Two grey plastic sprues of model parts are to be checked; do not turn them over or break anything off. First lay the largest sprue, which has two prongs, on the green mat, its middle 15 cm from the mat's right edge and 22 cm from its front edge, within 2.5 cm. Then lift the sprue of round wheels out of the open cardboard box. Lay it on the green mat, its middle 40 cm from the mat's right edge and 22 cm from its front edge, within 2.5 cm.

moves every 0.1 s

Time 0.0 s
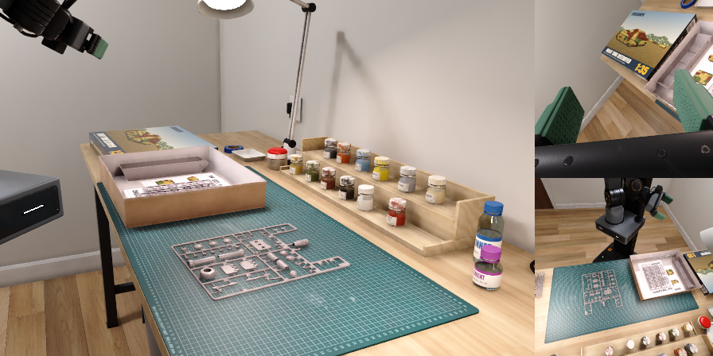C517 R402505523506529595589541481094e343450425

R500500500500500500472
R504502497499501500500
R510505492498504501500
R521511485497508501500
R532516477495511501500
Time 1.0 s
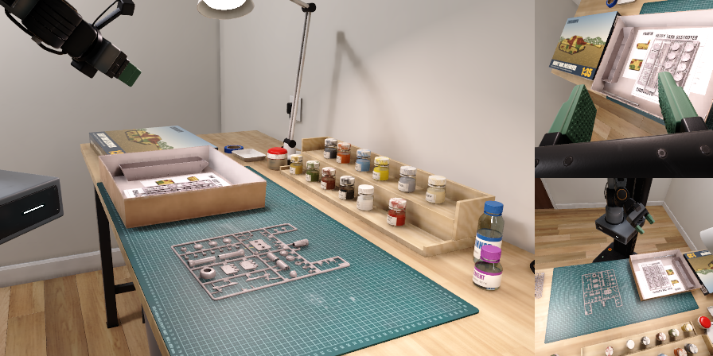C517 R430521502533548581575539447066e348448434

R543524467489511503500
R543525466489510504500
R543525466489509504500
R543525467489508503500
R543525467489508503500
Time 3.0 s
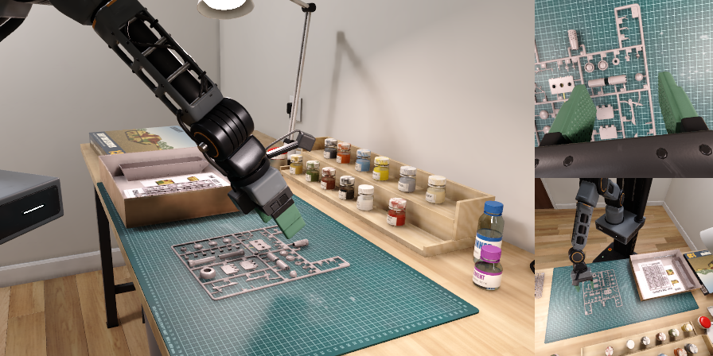C517 R509577440548584526547500412066e421480433

hold
R501501501
hold
hold
R499503499
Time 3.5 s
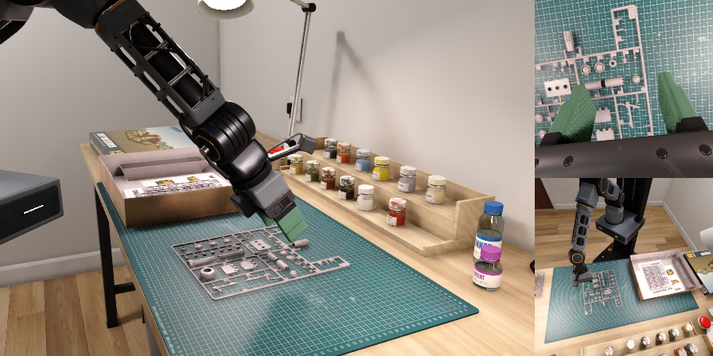C517 R510578439549584525547499412066e421481433

R498509499
R497520498
R496529498501500501500
R496532498
R498528499500501501500
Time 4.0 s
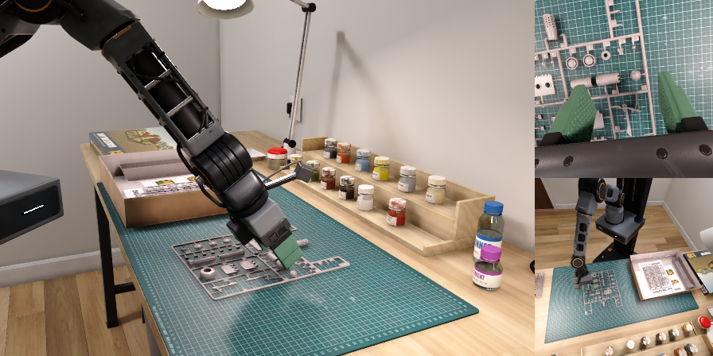C517 R508591438548584525547500412066e425487432

R499522500
R500515500
R500511500
R500507500
R499505500
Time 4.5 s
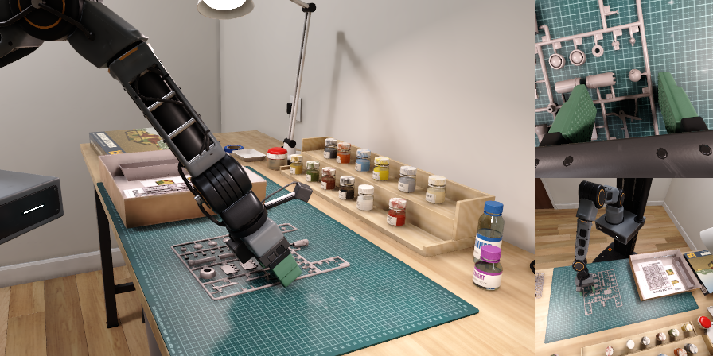C517 R508597438548584525546500411066e428492431

hold
hold
R500501500500500500486
hold
hold
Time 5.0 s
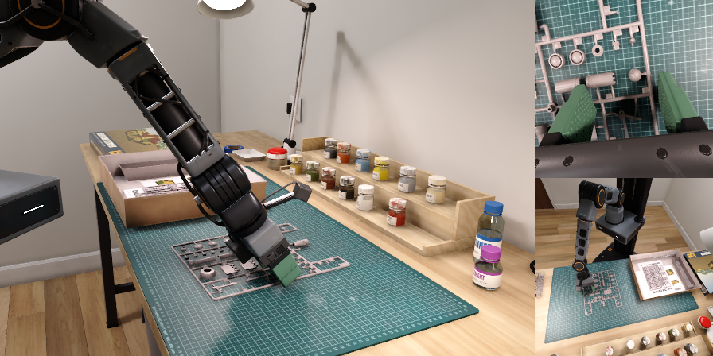C517 R508597438548584525546500411065e428492431

hold
hold
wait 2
R500499500500500500495
R500496500
R500489500
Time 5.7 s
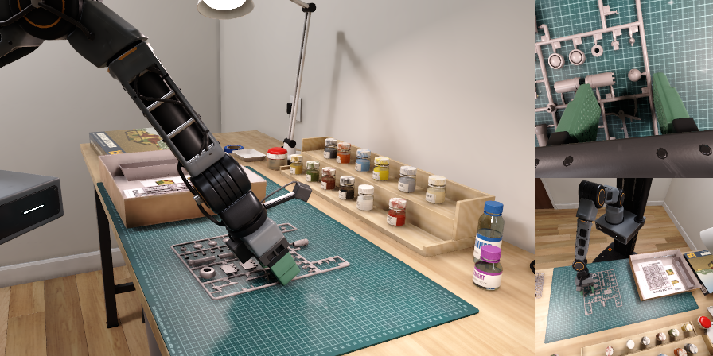C517 R508597438548584524546499411056e428491432

R500483500
R500484500
R500489500
R499494500501500501500
hold
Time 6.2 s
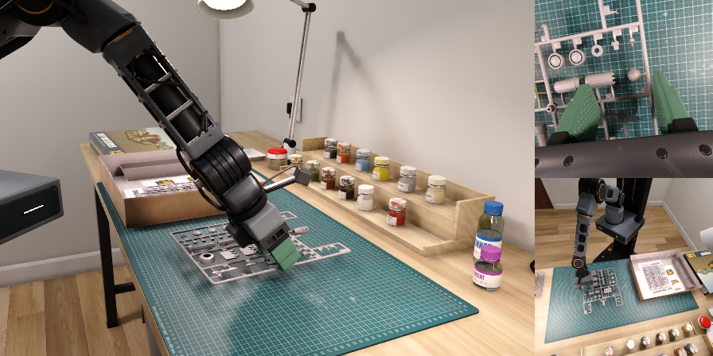C517 R508590438548584525546500411056e425487432

hold
hold
R503497495
R506495487
R511495475
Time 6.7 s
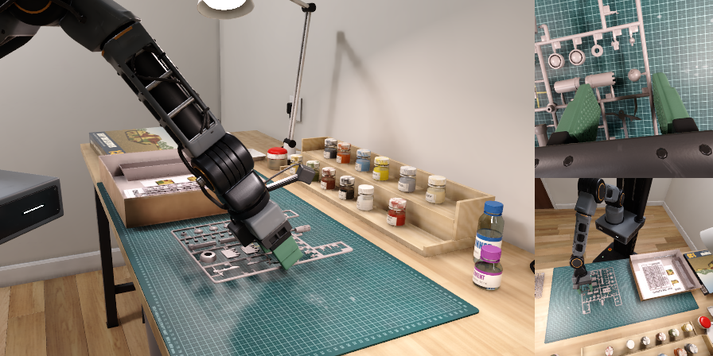C517 R509589436547584525546500411056e425487430

R516497464500501500500
R520498457500502500500
R521500454500503500500
R521504453500503500500
R520508456
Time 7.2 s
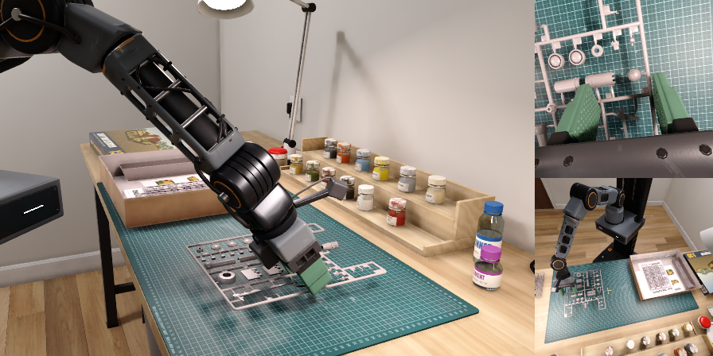C517 R519589414548585524543501410056e428498420

R515512467500501499500
R510514478
R506514488
R503512495500501500500
R501510499
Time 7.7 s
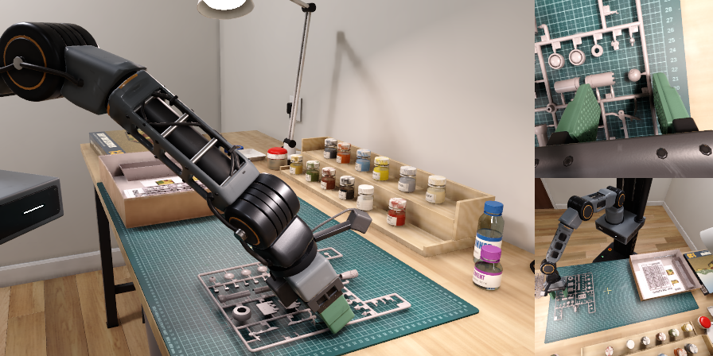C517 R524596403549584523542500409056e431511414

R500507500500500500510
hold
hold
hold
hold
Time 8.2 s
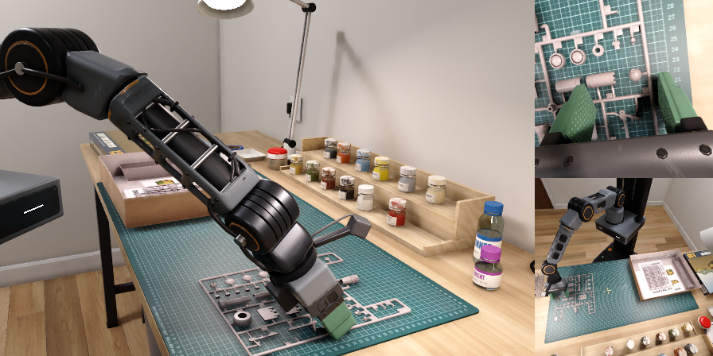C517 R524597403549584523542500409065e431512414

hold
R500502500
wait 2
R500497500
R500491500
R499481502
R497474505500501499475
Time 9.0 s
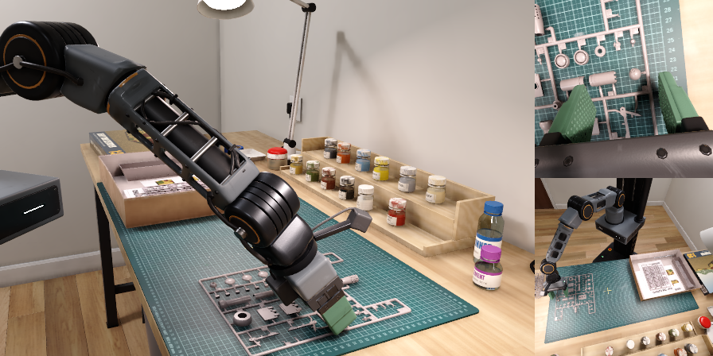C517 R524594403549584523542500409066e430509414

R492467516502501499500
R486464529503501500500
R480468539503501500500
R477476544504501501500
R476482547504501501500
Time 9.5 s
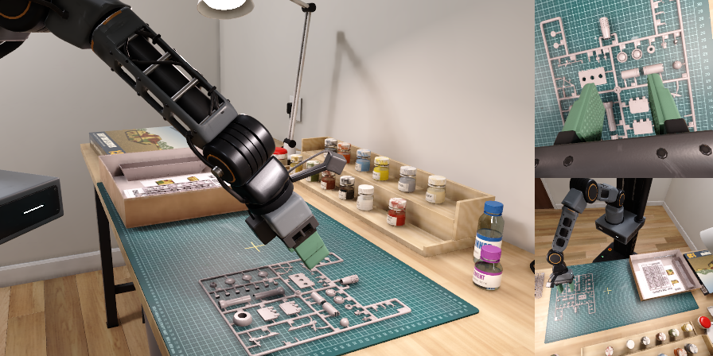C517 R518579416550583525540503408047e424487422

R475486548504501501500
R475491548503501501500
R475493548502501501500
R475494550502502501500
R475495549
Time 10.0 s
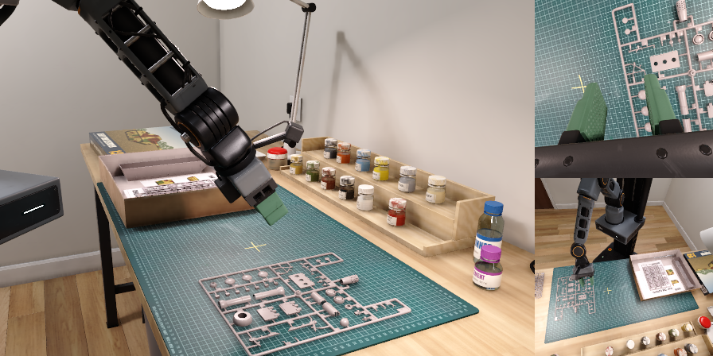C517 R503572444550582528537509408041e416473435

R475497549501501500500
R475498549500501500500
R475499548500501500500
R474499548499501500500
R475500548
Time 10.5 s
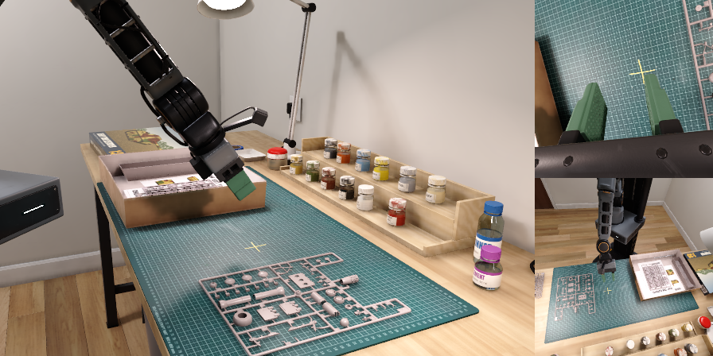C517 R489571470551582527535509407041e408467447

R475500549499500500500
R475500549498500500500
R475500548498499500500
R475500548498499500500
R475500548498499500500
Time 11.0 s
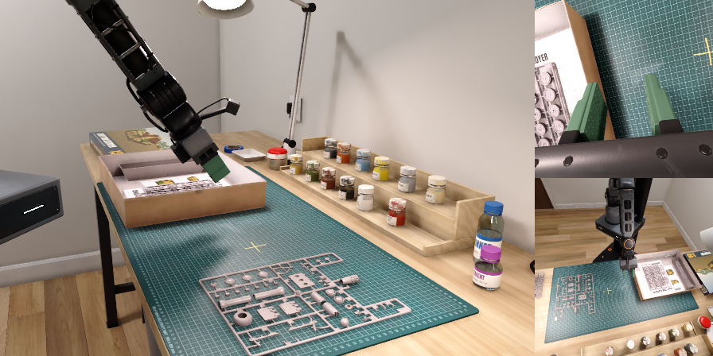C517 R477571494550583524535506407041e401464460

R474500549498499499500
R475501549498498500500
R475501549499498500500
R475501548499498500500
R475502549499498500500
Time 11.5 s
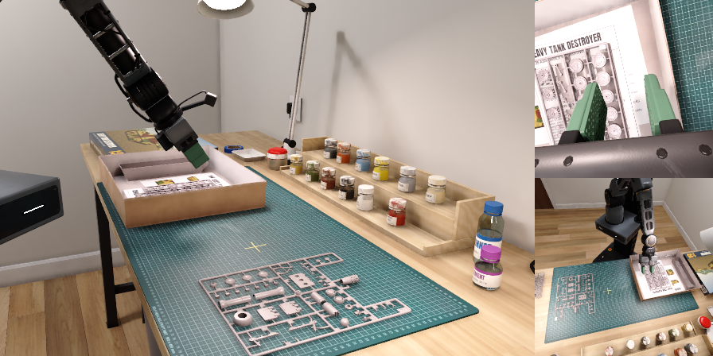C517 R462571523551583523538502407041e395466473

R475504548499498500500
R475506549500497500500
R475509547500497500500
R477514544499497501500
R480518539
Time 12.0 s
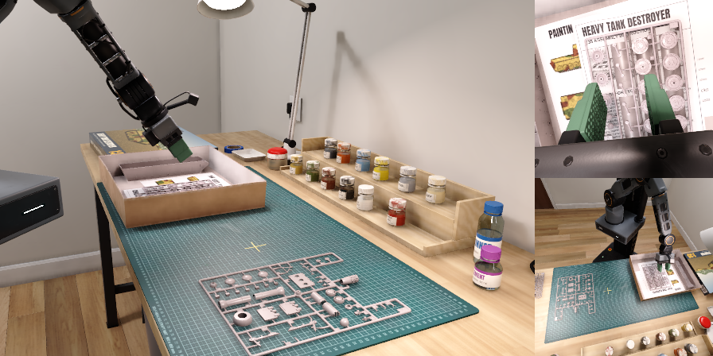C517 R449576548549584523542501409041e390473487

R487519526499499501500
R493517512499500501500
R498510504
hold
hold
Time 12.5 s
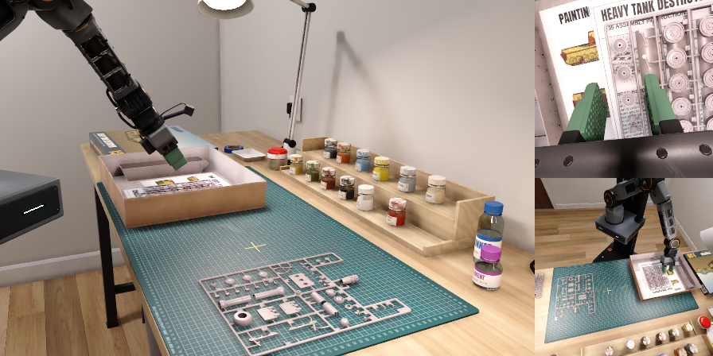C517 R445583555548585522542500409041e390480493

hold
hold
R500506500
R499514501
R499521501500500501500
R499524501500501501500
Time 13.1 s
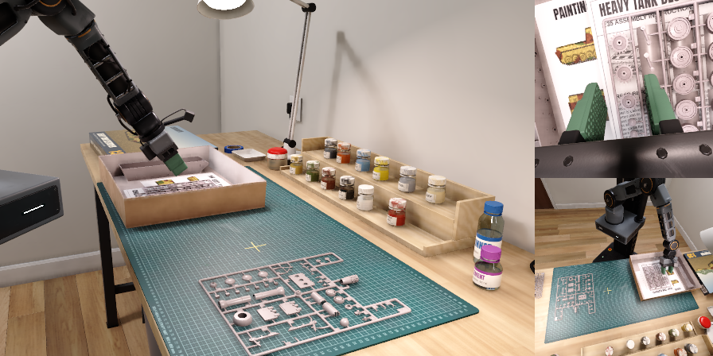C517 R444588556548585522542500409041e391483495

R499521500
R499516500
R500510500
R500507499
hold
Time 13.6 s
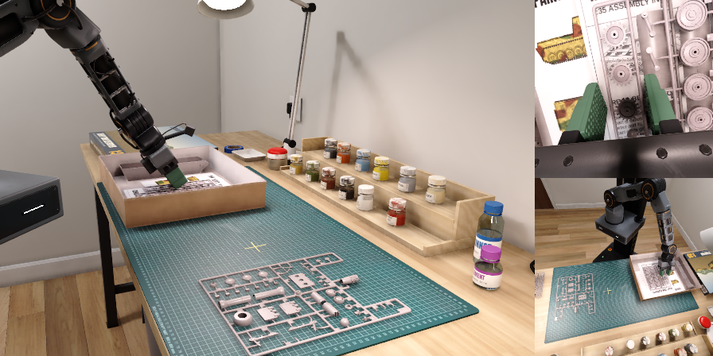C517 R444596556548585522541500409041e393488498

R500501500
hold
R500500500500500500490
hold
hold
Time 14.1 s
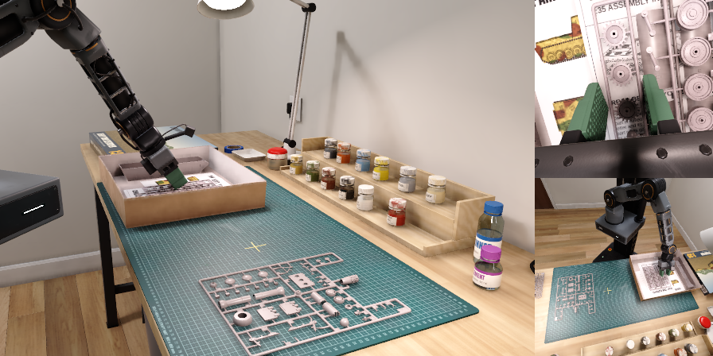C517 R444596556548585522541500409039e393488498

hold
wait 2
R500498500
R500494500
R500487499
R500481499
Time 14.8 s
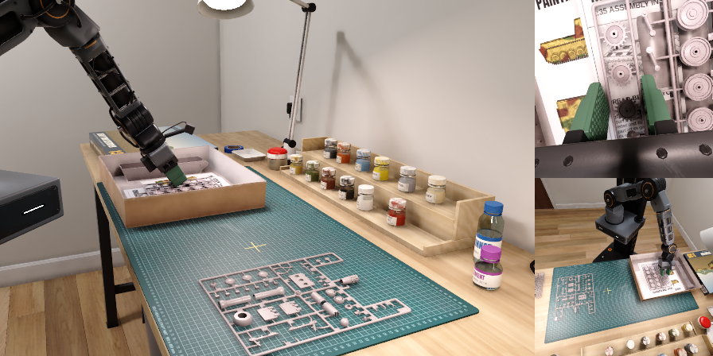C517 R444593556548585522541500409036e392486497

R500481500
R500486500
R500493500
hold
hold
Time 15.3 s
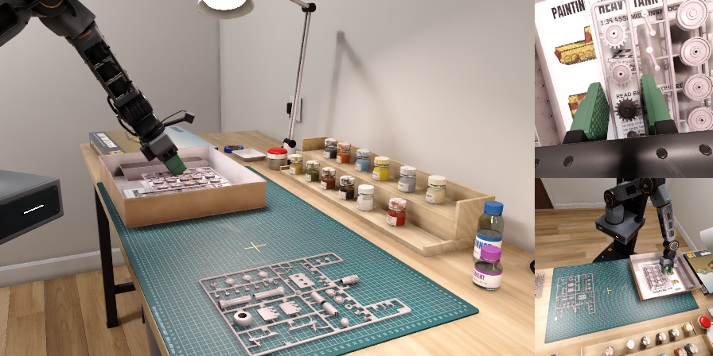C517 R444587556548585522541500409036e391482495

hold
R501491499
R502482496
R508472486
R516469475499501500500
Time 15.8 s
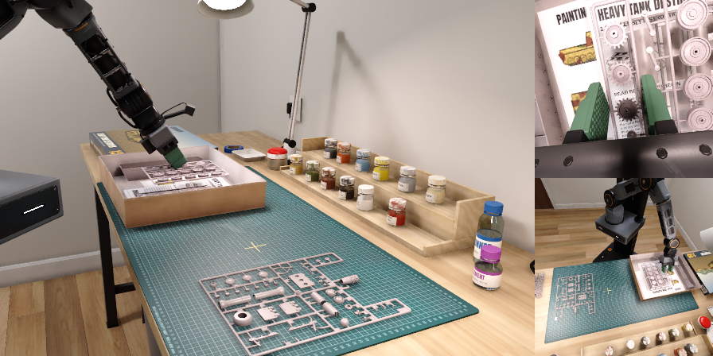C517 R445582554547585522541500409036e390478491

R525476464500503500500
R529487456500505500500
R532494452500506499500
R532498451500506499500
R532500451499507500500
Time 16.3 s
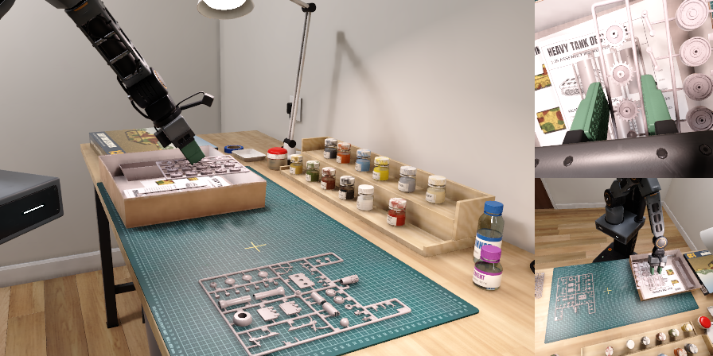C517 R459573533549585519535500406036e395470478

R533499452499507500500
R532500452500507500500
R532500452500507500500
R532503452500507500500
R531508454500507499500
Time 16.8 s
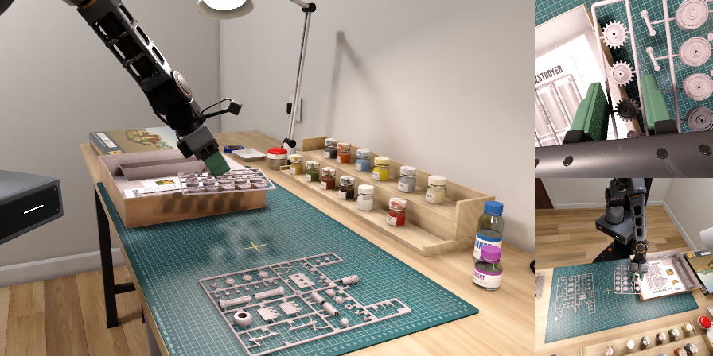C517 R477573507551585512523501403036e404469467

R526520461500507499500
R521530469500506500500
R513535480
R506533490499502500500
R501527497499502500500
